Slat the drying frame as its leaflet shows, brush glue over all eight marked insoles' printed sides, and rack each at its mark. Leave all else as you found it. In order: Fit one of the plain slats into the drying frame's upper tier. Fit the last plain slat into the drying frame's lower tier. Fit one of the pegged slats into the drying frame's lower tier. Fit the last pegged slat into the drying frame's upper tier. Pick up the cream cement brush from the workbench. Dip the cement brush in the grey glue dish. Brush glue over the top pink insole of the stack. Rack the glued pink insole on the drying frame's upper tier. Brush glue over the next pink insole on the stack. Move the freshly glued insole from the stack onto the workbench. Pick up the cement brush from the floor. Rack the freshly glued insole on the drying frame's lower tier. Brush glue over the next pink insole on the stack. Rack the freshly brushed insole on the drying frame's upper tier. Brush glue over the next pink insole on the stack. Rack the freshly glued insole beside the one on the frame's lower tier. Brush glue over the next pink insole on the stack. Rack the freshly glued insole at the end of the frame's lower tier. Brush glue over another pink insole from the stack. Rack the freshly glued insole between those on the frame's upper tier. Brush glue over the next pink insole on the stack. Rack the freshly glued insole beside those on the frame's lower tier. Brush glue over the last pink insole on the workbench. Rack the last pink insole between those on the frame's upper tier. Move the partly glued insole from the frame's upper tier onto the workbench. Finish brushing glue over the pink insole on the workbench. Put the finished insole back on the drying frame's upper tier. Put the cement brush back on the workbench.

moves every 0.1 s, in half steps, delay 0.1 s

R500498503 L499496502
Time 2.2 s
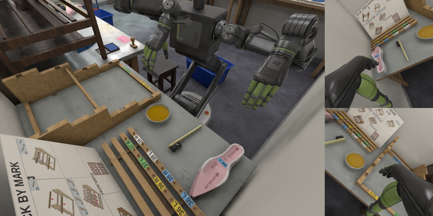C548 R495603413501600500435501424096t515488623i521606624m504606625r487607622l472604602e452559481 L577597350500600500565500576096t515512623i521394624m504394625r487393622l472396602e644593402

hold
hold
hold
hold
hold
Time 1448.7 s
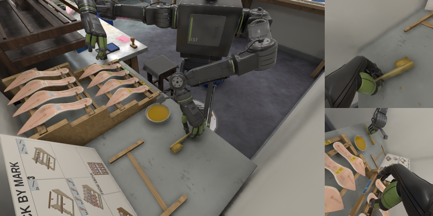C548 R429585404464590475569507428059t514511624i521584626m504585625r490540566l478539560e427572497 L524641340496599486437509577003t515459622i521442626m504440625r488439620l473436609e583572374

hold
L503500503
L503502503
hold
L503500500
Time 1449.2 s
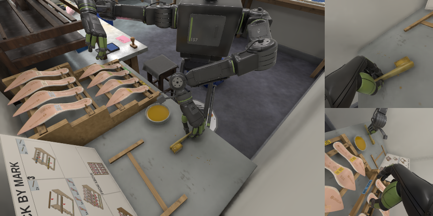C548 R429585404464590475569507428059t514511624i521584626m504585625r490540566l478539560e427572497 L524641340496599486437509577003t515459622i521443626m504440625r488439620l473436609e583572374

hold
hold
L502498501
Lt497514500i500494500m500493499r501494499l500489501
Lt498514500i499494500r502494499
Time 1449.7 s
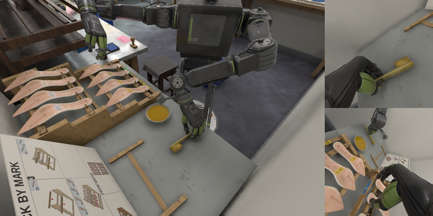C548 R429585404464590475569507428059t514511624i521584626m504585625r490540566l478539560e427572497 L524641340496599486437509577005t515460622i521442625m504439625r488439620l473434609e583572374

Lt499514500i498494500r503494499
Lt498514500i499494499m500493500r500491500
Lt499506501i500493500m500495501r498494501
Li501492500m500497501r498496502
Lt499499502i501495501
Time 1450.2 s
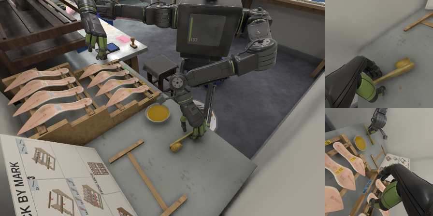C548 R429585404464590475569507428059t514511624i521584626m504585625r490540566l478539560e427572497 L524641340496599486437509577033t512478623i520431625m504429625r488428620l473425610e583572374

hold
hold
hold
hold
hold
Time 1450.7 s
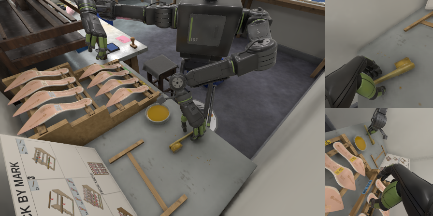C548 R429585404464590475569507428059t514511624i521584626m504585625r490540566l478539560e427572497 L524641340496599486437509577033t512477624i521429626m504429625r488428621l473425610e583572374

hold
hold
hold
L502474501
L503448503
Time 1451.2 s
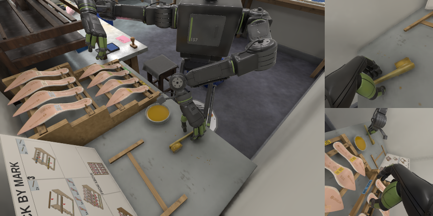C548 R429585404464590475569507428059t514511624i521584626m504585625r490540566l478539560e427572497 L524639340496599486437508577033t512477624i521429626m504429625r488428621l473425610e584571374

L507426501
L514416499
L525406498
L534404498
L537404498
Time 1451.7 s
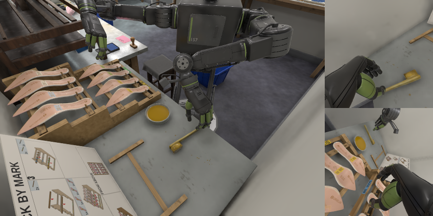C548 R429585404464590475569507428059t514511624i521584626m504585625r490540566l478539560e427572497 L529617339496599485437509577033t512477624i521429626m504429625r488428621l473425610e591557374

L535410499
L527434500
L518458500
L508480499
L506492500
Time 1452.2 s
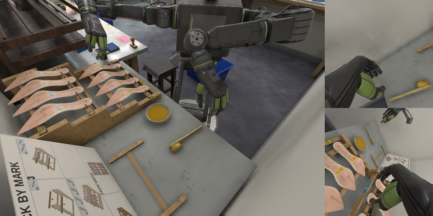C548 R429585404464590475569507428059t514511624i521584626m504585625r490540566l478539560e427572497 L535601339496599486437509577033t512477624i521429626m504429625r488428621l473425610e597549375

hold
hold
hold
L502498501
hold
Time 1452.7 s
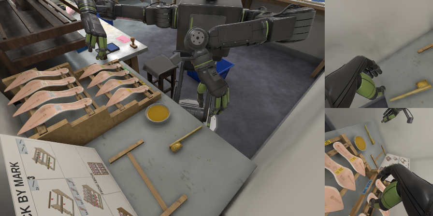C548 R429585404464590475569507428059t514511624i521584626m504585625r490540566l478539560e427572497 L535601339496599486437509577033t512477624i521429626m504429625r488428621l473425610e597549375

hold
hold
hold
hold
hold
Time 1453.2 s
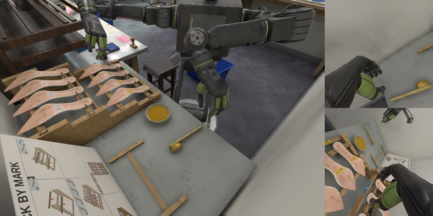C548 R429585404464590475569507428059t514511624i521584626m504585625r490540566l478539560e427572497 L535601339496599486437509577033t512477624i521429626m504429625r488428621l473425610e597549375

hold
hold
hold
hold
hold
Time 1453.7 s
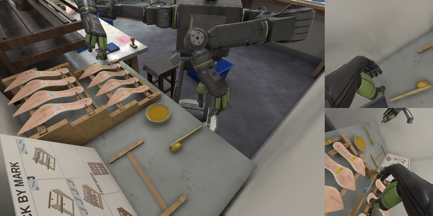C548 R429585404464590475569507428059t514511624i521584626m504585625r490540566l478539560e427572497 L535601339496599486437509577033t512477624i521429626m504429625r488428621l473425610e597549375

hold
hold
hold
hold
hold
